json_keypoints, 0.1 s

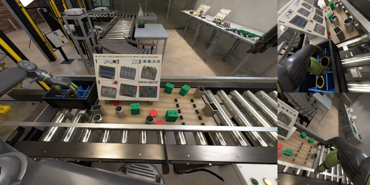R 404 -292 436, 0 0 -100, 100 0 0, 96, tips 15 -12 123, 21 106 124, 4 106 125, -13 107 122, -28 104 102. L 425 527 109, 0 0 -100, -44 90 0, 37, tips 14 -20 124, 24 -73 125, 5 -73 125, -10 -43 56, -22 -41 51. Base. Head 10 47. Camera 101 16 559, 67 12 -73, 17 -98 0
{"right": {"points": [403.9, -292.1, 556.3, 345.8, -292.0, 436.4, 461.8, -292.1, 436.2], "thumb": [15.0, -12.0, 123.1], "index": [21.1, 105.6, 124.2], "middle": [4.0, 106.3, 125.3], "ring": [-12.5, 106.7, 121.6], "little": [-28.1, 104.4, 102.2]}, "left": {"points": [425.7, 527.0, 228.7, 412.5, 552.9, 108.8, 438.0, 501.4, 108.6], "thumb": [14.1, -20.5, 124.2], "index": [23.9, -72.9, 125.2], "middle": [5.5, -73.0, 125.1], "ring": [-10.5, -42.8, 56.1], "little": [-22.0, -41.4, 51.0]}, "base": [0.0, 0.0, 0.000], "head": [0.175, 0.819]}

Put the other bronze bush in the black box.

{"right": {"points": [403.9, -292.5, 556.3, 345.7, -292.2, 436.4, 461.7, -292.3, 436.2], "thumb": [14.9, -12.0, 123.1]}, "left": {"points": [426.9, 527.0, 202.1, 416.9, 546.5, 82.2, 436.0, 507.9, 82.1], "thumb": [17.2, -51.5, 114.2], "index": [22.0, -56.6, 121.2], "middle": [5.4, -57.7, 119.9], "ring": [-10.7, -43.1, 55.9], "little": [-21.6, -41.4, 50.9]}}
